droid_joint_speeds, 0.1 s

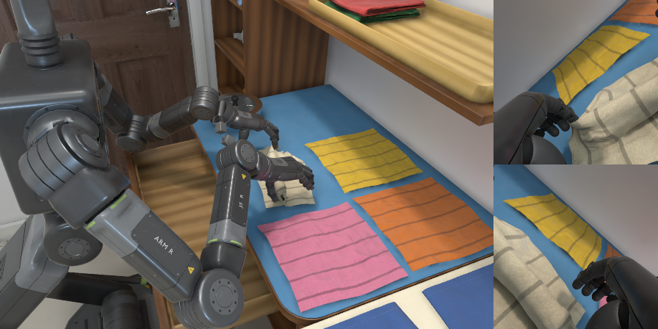R joints 38 30 -52 119 6 -79 53, 491 -89 804, 25 3 -97, 96 13 25, 72, tips 15 3 124, 21 90 125, 4 90 125, -12 90 122, -28 91 109. L joints 22 18 -30 120 2 -79 30, 490 109 805, 24 -3 -97, -96 13 -24, 73, tips 15 -3 124, 21 -90 126, 4 -91 125, -13 -91 122, -28 -92 108. Torso joints 237. Base. Camera 150 -773 1470, 25 75 -61, 94 -34 -3

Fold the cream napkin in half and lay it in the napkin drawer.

[-0.16, -0.01, -0.09, 0.02, -0.57, 0.23, 0.17, 0.25, 0.000, 0.000, 0.000, 0.000, 0.000, 0.000, 0.000, 0.000, 0.000, 0.000, 0.000, 0.000, 0.000, 0.000, 0.000, -0.22, 0.04, -0.02, 0.01, -0.40, 0.55, 0.15, 0.24, 0.000, 0.000, 0.000, 0.000, 0.000, 0.000, 0.000, 0.000, 0.000, 0.000, 0.000, 0.000, 0.000, 0.000, 0.000, 0.000, 0.000, 0.000, 0.00]
